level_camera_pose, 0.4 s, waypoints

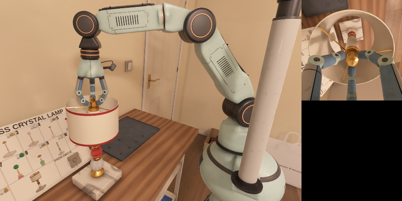R -197 227 562, 0 100 0, 30 0 -95, 31, tips 0 -23 146, 21 12 147, -21 12 147. Base. Camera 612, 2 35 93, 100 -7 0
R451557390500600500530500405031t500500500i500500500m500500500 B500500500

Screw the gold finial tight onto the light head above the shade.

R451557390500600500592500462031
